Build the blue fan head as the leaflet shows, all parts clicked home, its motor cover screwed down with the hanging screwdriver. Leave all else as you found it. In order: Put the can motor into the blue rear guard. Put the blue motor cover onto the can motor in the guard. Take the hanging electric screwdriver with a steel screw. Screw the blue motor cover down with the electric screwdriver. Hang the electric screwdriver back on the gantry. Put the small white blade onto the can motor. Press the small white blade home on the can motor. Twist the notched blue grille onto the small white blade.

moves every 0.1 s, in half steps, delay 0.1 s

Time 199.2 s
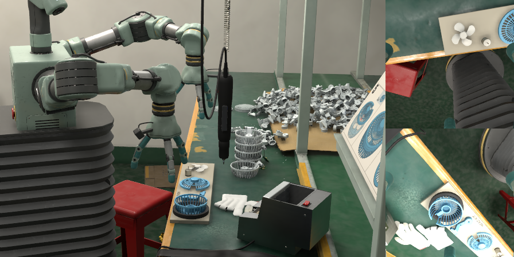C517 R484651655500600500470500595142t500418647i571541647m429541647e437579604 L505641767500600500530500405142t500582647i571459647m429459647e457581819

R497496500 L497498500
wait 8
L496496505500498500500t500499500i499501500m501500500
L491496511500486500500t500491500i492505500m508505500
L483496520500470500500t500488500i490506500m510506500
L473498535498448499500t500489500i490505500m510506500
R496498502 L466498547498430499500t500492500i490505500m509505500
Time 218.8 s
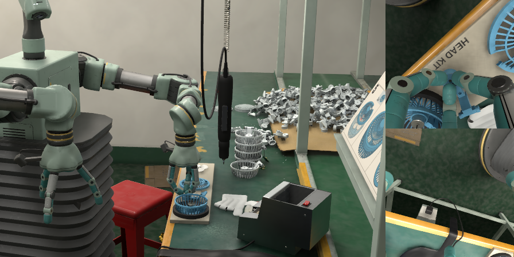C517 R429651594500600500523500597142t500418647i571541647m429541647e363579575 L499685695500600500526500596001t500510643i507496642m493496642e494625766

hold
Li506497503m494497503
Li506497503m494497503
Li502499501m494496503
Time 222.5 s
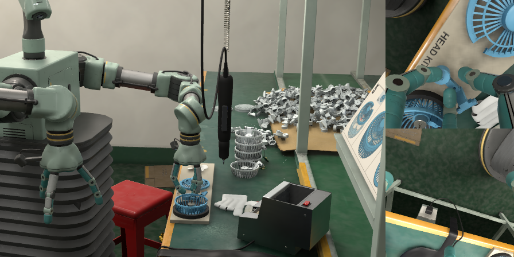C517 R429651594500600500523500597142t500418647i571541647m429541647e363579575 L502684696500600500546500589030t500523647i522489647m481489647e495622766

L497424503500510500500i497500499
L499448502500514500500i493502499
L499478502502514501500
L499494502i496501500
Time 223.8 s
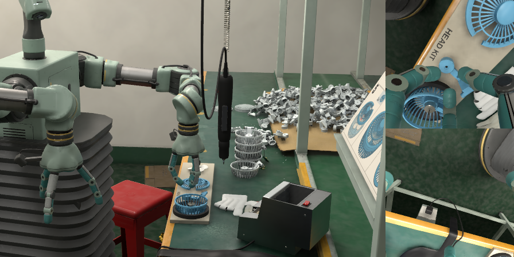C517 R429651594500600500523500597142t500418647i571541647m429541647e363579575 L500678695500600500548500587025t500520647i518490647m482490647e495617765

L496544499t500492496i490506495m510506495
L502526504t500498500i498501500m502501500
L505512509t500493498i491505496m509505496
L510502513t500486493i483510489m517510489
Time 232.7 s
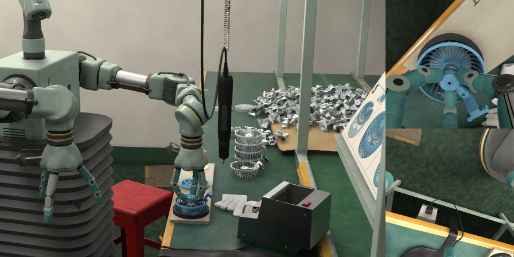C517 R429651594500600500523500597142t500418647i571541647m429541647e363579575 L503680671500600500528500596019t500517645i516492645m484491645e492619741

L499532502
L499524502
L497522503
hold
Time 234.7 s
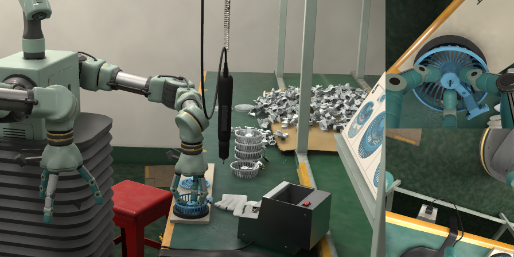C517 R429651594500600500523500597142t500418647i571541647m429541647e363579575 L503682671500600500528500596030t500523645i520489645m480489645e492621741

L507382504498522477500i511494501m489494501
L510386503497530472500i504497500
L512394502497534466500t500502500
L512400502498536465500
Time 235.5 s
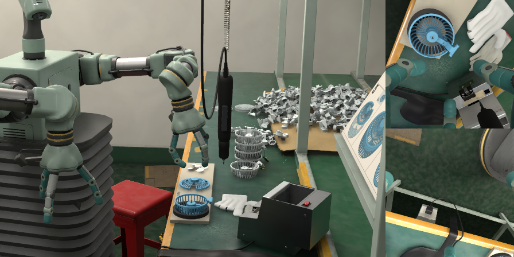C517 R429651594500600500523500597142t500418647i571541647m429541647e363579575 L508648671529595493555489583065t500541646i535480646m465480647e493594746

L513402503497536463500
L513406503498534465500
L510418503499530470500
L509436502499524476500
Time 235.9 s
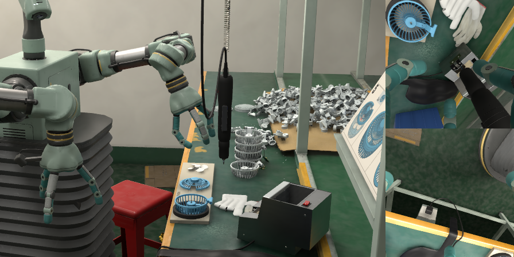C517 R429651594500600500523500597142t500418647i571541647m429541647e363579575 L510634671544589485566480572065t500541646i535480646m465480647e492586750

L505458504
L503478503499508492500
hold
hold
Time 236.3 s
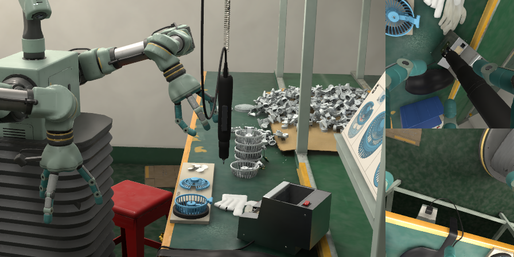C517 R429651594500600500523500597142t500418647i571541647m429541647e363579575 L512626671551584479571473565065t500541646i535480646m465480647e491582753

hold
hold
L513498497
L529498490
L551498480
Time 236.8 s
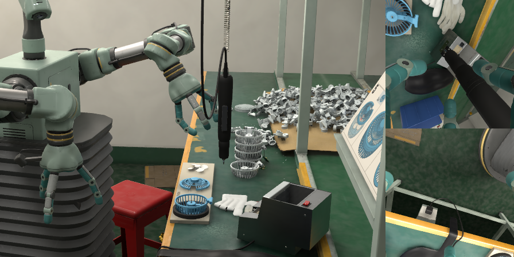C517 R429651594500600500523500597142t500418647i571541647m429541647e363579575 L512626671551583479571472564065t500541646i535480646m465480647e491582753

L562498476
L560498477
L549496481
L530496489
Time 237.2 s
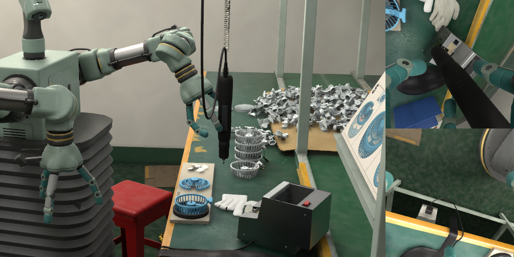C517 R429651594500600500523500597142t500418647i571541647m429541647e363579575 L521626667551584479571472564065t500541646i535480646m465480647e491583749

hold
L504496501
hold
hold
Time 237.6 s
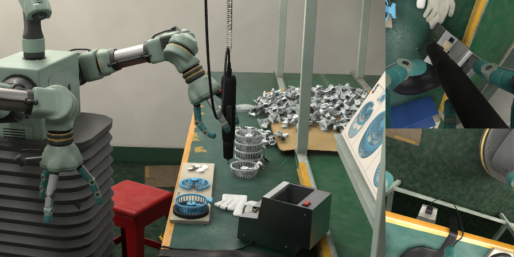C517 R429651594500600500523500597142t500418647i571541647m429541647e363579575 L525626665551583479571472564065t500541646i535480646m465480647e490584747

hold
Lt500494500i495503500m506503500
Lt500489500i490506500m511506500
Lt500489500i490506500m511506500
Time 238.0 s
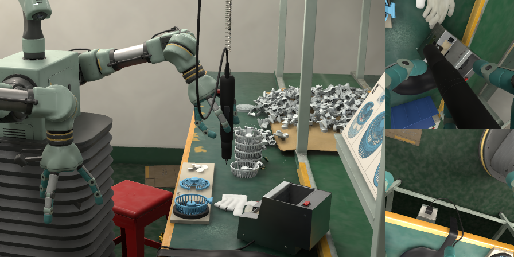C517 R429651594500600500523500597142t500418647i571541647m429541647e363579575 L525626665551583479571472564063t500539646i534480646m466481647e490584747

Lt500498500i498501500m503501499
Lt500490497i487508495m514508495
Lt500479491i474515486m527515485
Lt500468484i462522474m538522474
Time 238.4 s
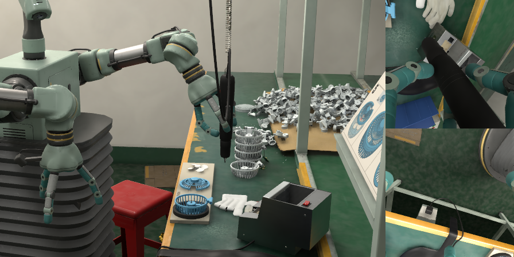C517 R429651594500600500523500597142t500418647i571541647m429541647e363579575 L525626665551583479571472564039t500528646i524486645m477487645e490584748

Lm534519476
hold
hold
hold
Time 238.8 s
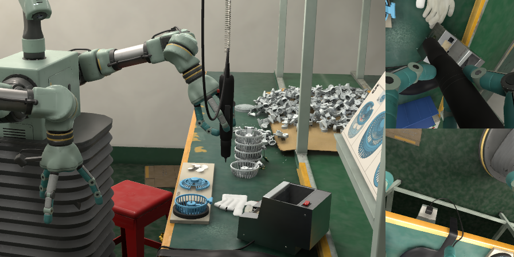C517 R429651594500600500523500597142t500418647i571541647m429541647e363579575 L525626665551583479571472564037t500527645i524486645m478488645e490584748

hold
hold
hold
hold
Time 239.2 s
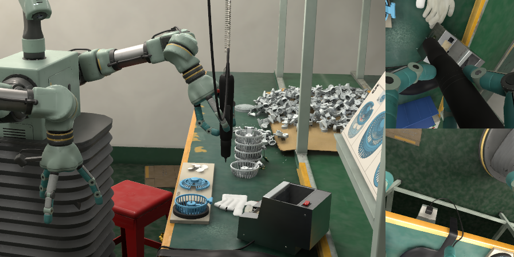C517 R429651594500600500523500597142t500418647i571541647m429541647e363579575 L525626665551583479571472564037t500527645i524486645m478488645e490584748

hold
L509506489497500500500
L522516474
L542530449496500502500
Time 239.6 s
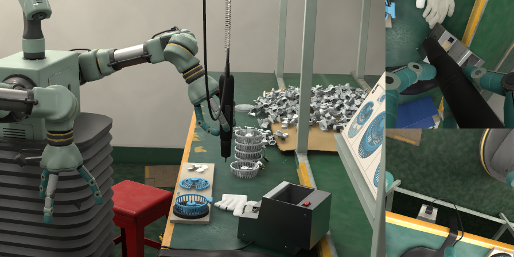C517 R429651594500600500523500597142t500418647i571541647m429541647e363579575 L526626664551583479571473565037t500527645i524486645m478488645e491585746

L557540431496500502500
L569548420493500502500
L572554417493500502500
L565566424493500502500
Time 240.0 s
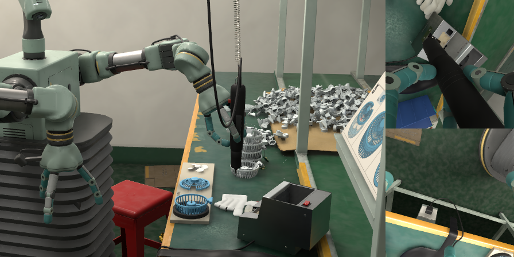C517 R429651594500600500523500597142t500418647i571541647m429541647e363579575 L534631655550584477572475565037t500527645i524486645m478488645e489590737

L551578438i465522475m534518477
L532580462
L515572482
L505548497
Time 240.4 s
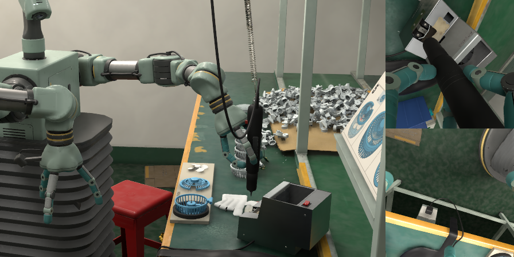C517 R429651594500600500523500597142t500418647i571541647m429541647e363579575 L543643644549583475572478566037t500527645i524486645m479488645e485600723

hold
hold
hold
hold
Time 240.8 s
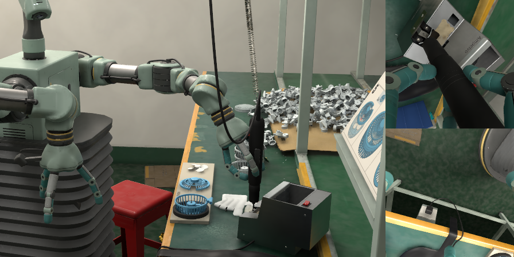C517 R429651594500600500523500597142t500418647i571541647m429541647e363579575 L544649643550583474572478566037t500527645i524487645m479488645e485604722

hold
L495506503
L495510503
L495514503
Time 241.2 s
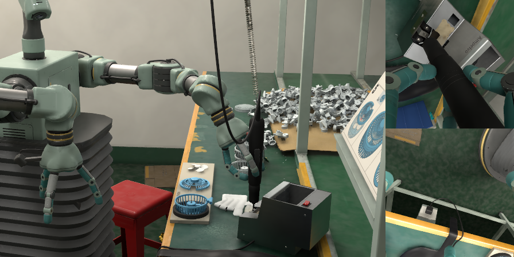C517 R429651594500600500523500597142t500418647i571541647m429541647e363579575 L544649643550583474572478566037t500527645i524487645m479488645e485605722

L497512503
L496510502
L496506502
hold
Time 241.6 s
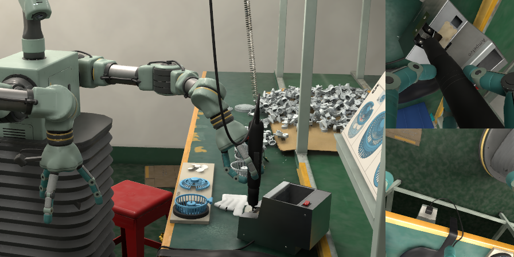C517 R429651594500600500523500597142t500418647i571541647m429541647e363579575 L543651643550583474572478566037t500527645i524487645m479488645e485606723

L499502502
hold
L500502503
hold
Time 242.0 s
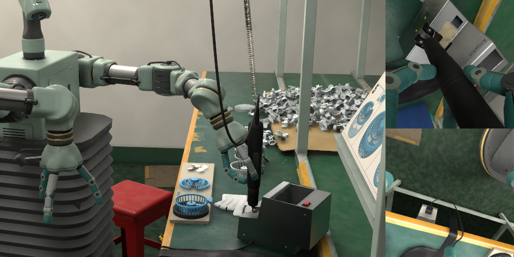C517 R429651594500600500523500597142t500418647i571541647m429541647e363579575 L543651643550583474572477566037t500527645i524487645m479488645e485606722

L499502504
hold
hold
L497502503
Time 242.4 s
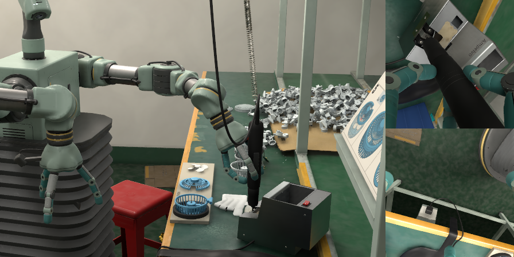C517 R429651594500600500523500597142t500418647i571541647m429541647e363579575 L543651643550583474572478566037t500527645i524487645m479488645e485606723

hold
L497496503
L497488503t501470484i465522475m533518478
L497470503
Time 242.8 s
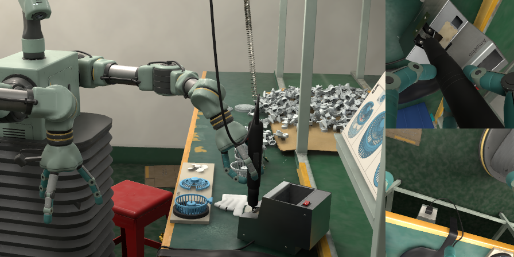C517 R429651594500600500523500597142t500418647i571541647m429541647e363579575 L543651643550583474572477566037t500527645i524487645m479488645e485606723

L491454508
L468454526
L442466548
L416482570
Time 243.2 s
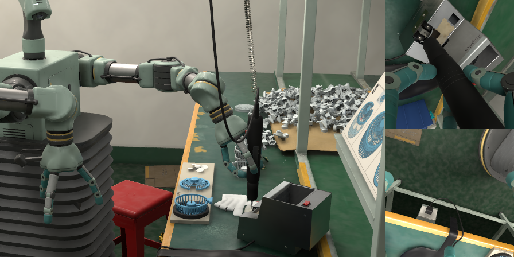C517 R429651594500600500523500597142t500418647i571541647m429541647e363579575 L542646643550583474572478566037t500527645i524487645m479488645e486602724

L399492585i464523474m532518478
L388498591499500502500
L382502595
L386514590
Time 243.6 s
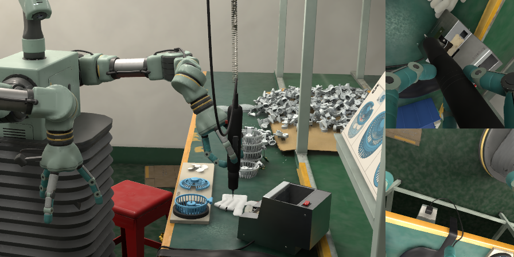C517 R429651594500600500523500597142t500418647i571541647m429541647e363579575 L526644657550583474572478566037t500527645i524487645m479488645e493598745

L398532582
L423550561
L454562537
L478554518
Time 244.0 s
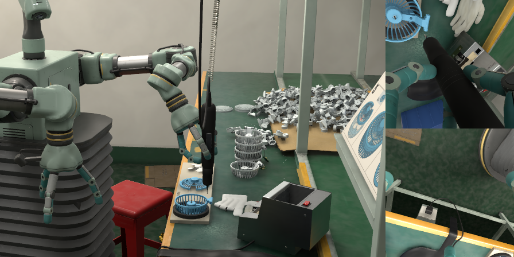C517 R429651594500600500523500597142t500418647i571541647m429541647e363579575 L511649669550583473572478566037t500527645i524487645m479488645e495600754

L492534506
hold
hold
Lt501470483m531518479
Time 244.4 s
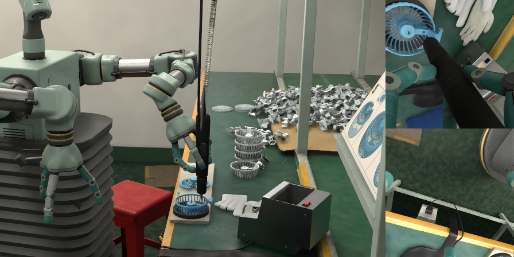C517 R429651594500600500523500597142t500418647i571541647m429541647e363579575 L509655670549583474572478566037t500527645i524487645m479488645e495602754

hold
L499500502
L499504502
L500510503
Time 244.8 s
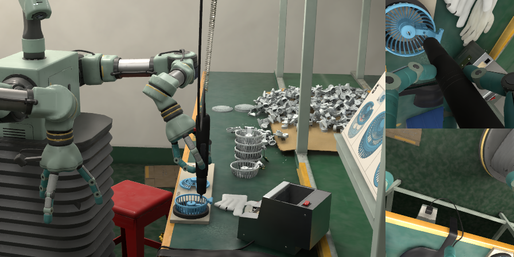C517 R429651594500600500523500597142t500418647i571541647m429541647e363579575 L509655670549583474572478566037t500527645i524487645m479488645e495602754

L499516504
L499516504
L497512503
hold
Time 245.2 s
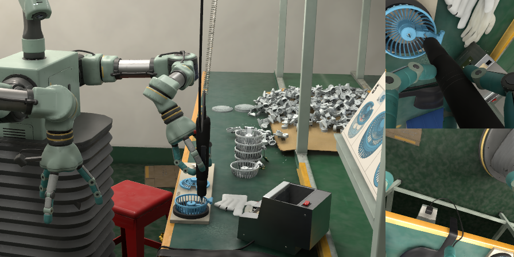C517 R429651594500600500523500597142t500418647i571541647m429541647e363579575 L510657670549583474572478566037t500527645i524487645m479488645e495604754

hold
hold
Lt501470483i463523473m531517480
L499504502
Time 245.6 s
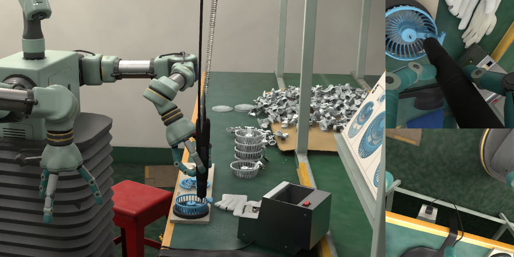C517 R429651594500600500523500597142t500418647i571541647m429541647e363579575 L510658670549583474572478566037t500527645i524487645m479488645e495604754

L499506502
L496510502
hold
hold
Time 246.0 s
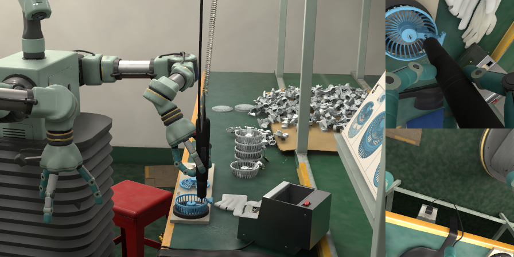C517 R429651594500600500523500597142t500418647i571541647m429541647e363579575 L509658670549583474572478566037t500527645i524487645m478488645e495605754

hold
L496506502
L496508502
hold
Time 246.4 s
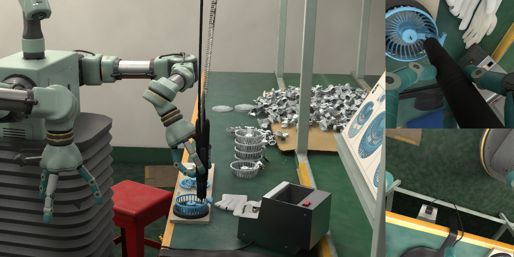C517 R429651594500600500523500597142t500418647i571541647m429541647e363579575 L509658670549583474572478566037t500527645i524487645m478488645e495605754

hold
L497508503
L497508503
hold
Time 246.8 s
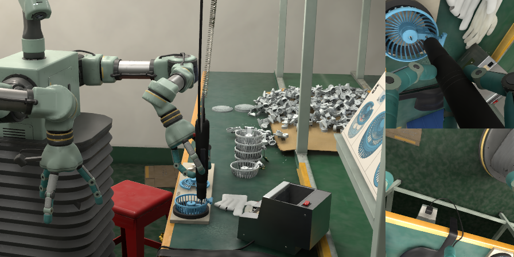C517 R429651594500600500523500597142t500418647i571541647m429541647e363579575 L509659670549583474572478566037t500527645i524487645m478488645e495605754

hold
L497508503
Lt501469483i463523472m531516481
hold
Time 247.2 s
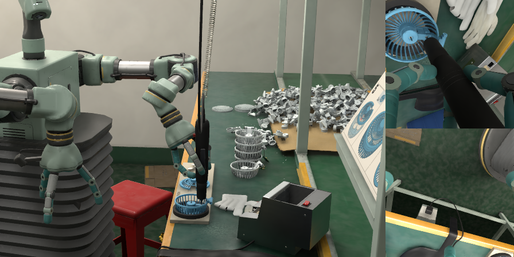C517 R429651594500600500523500597142t500418647i571541647m429541647e363579575 L509659670549583474572478566037t500527645i524487645m478488645e495605754

hold
hold
L496508502
hold
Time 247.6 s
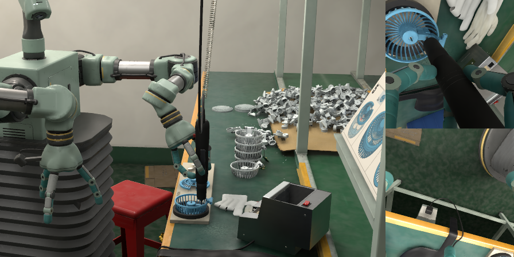C517 R429651594500600500523500597142t500418647i571541647m429541647e363579575 L509659670550583474572478566037t500527645i524487645m478488645e495606754

hold
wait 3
L499484502
L499468502
L504434498
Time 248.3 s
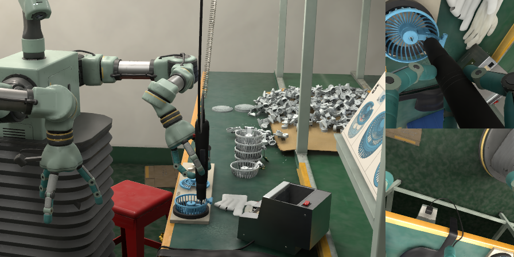C517 R429651594500600500523500597142t500418647i571541647m429541647e363579575 L509659670549583474572478566037t500527645i523487645m478488645e495605754

L512408495
L530390489
L547388481501500498500
L559392476
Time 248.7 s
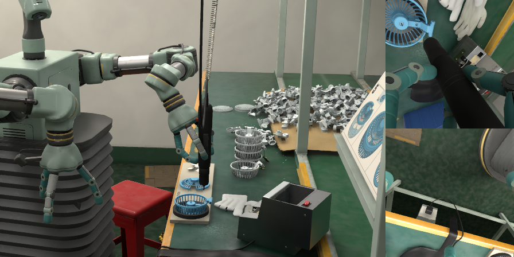C517 R429651594500600500523500597142t500418647i571541647m429541647e363579575 L513643668549583474572478566037t500527645i523487645m478488645e494595753

L563398474
L555414478501500498500
L542430483
L525456492t501469483i464524472m530516482
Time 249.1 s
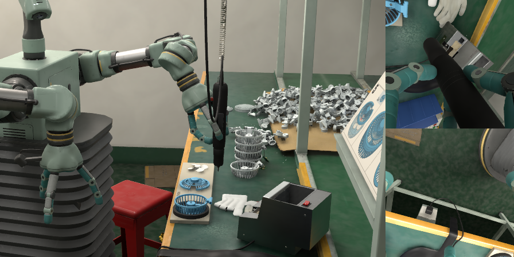C517 R429651594500600500523500597142t500418647i571541647m429541647e363579575 L522630665549584475572477566037t500527645i523487645m478488645e492589750

L513476497
hold
hold
hold
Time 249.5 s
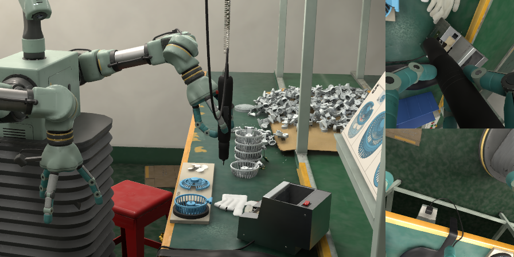C517 R429651594500600500523500597142t500418647i571541647m429541647e363579575 L524626664549583475572477566037t500527645i524487645m478488645e491586748

hold
L497498503500500500500t501472485i466522475m528514484
Lt500486495i483512492m513507495
Lt500501500i501500500m500500501
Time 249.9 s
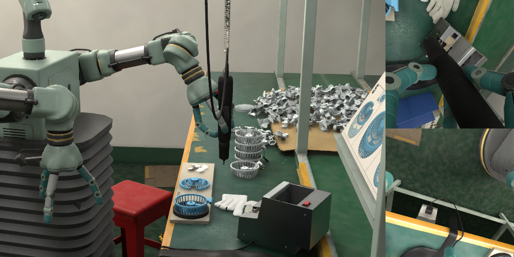C517 R429651594500600500523500597142t500418647i571541647m429541647e363579575 L524626664550583475572477566037t500527645i524487645m478488646e491586748

Lt500502500i502499500m499499500
Lt500502500i503498500m498499500
L495498503t500503500i503498500m498499499
L478496511t500508500i507495500m492495499
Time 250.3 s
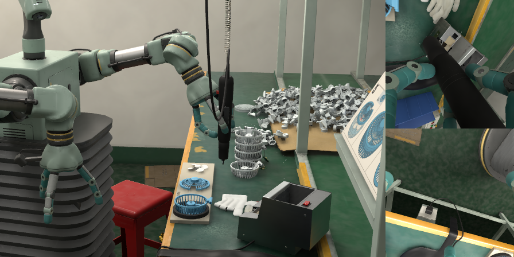C517 R429651594500600500523500597142t500418647i571541647m429541647e363579575 L524626664549583475572477566044t500531646i526485645m475486646e491586748

L455496520t500509500i506496501m490494500
L424498535500498500500t500505501i505497501m493496501
L401504553500496503500
L405518577501490508500
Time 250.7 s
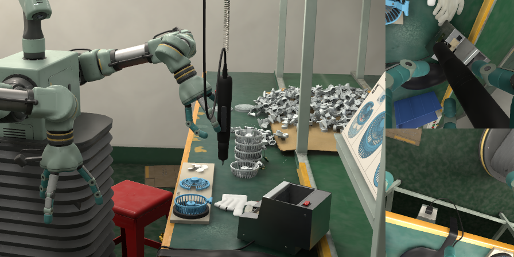C517 R429651594500600500523500597142t500418647i571541647m429541647e363579575 L515627668550583476571477566061t500539647i533481646m466481647e491584752

L427534598501480514500i501499500
L461550616501472521500
L487560625501466524500
L505566629501464527500
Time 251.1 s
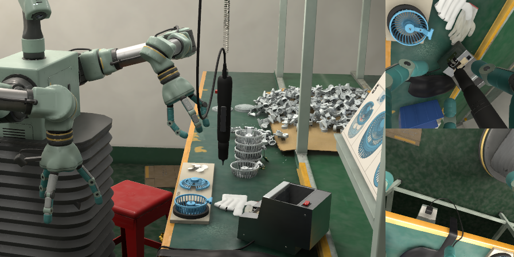C517 R429651594500600500523500597142t500418647i571541647m429541647e363579575 L506632682546587481566482573061t500539647i533481646m466481647e492585760

L511568628501462527500
L511568628501462527500
L509568627501462527500
L511568628501462527500
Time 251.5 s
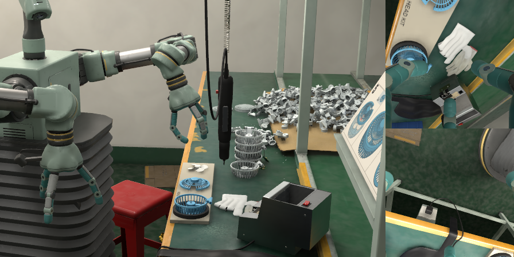C517 R429651594500600500523500597142t500418647i571541647m429541647e363579575 L507643702536593489551490585062t500539647i534480646m466481647e494593776

L512568627501462527500
L512568627500462526500
L512568627500462526500
L513568628500462526500
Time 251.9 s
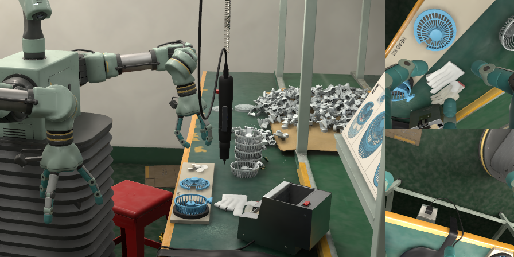C517 R429651594500600500523500597142t500418647i571541647m429541647e362579575 L509655722523597495534496594062t500539647i534480646m466481647e491602793

L513568628501462527500
L512568627501462527500
L512566624500464526500
L510556607501468521500
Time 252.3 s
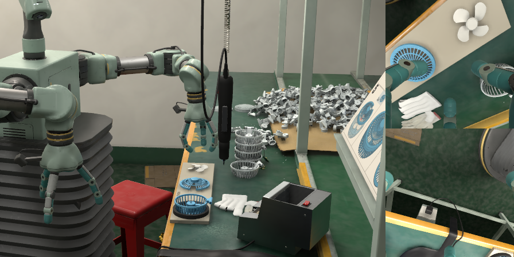C517 R429651594500600500523500597142t500418647i571541647m429541647e362579575 L511666742509600499514500599062t500539647i534480646m466481647e485610808

L507544586502474517500
L503526552
L501512527501492506500
hold
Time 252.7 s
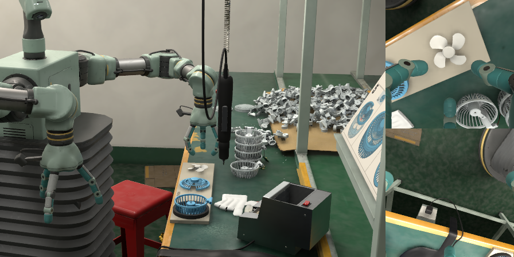C517 R429651595500600500523500597142t500418647i571541647m429541647e362579575 L512673755500600500500500600062t500539647i534480646m466481647e480614817

hold
hold
L497504500t500495500i497502500m504502500
L494512501t500488500i490506500m511506500
L493520499t500487500m511506500
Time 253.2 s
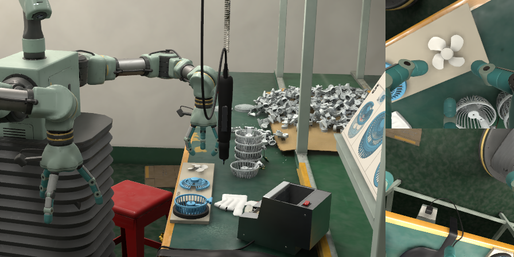C517 R429651594500600500523500597142t500418647i571541647m429541647e363579575 L512673756500600500499500600060t500537647i533481646m467481647e479615818

L493522499500498500500t500494500i490506500m509505500
L493522499t500496500i496502500
L493522499i499500500m501501500
L494522501t500492498i494503498m507504497
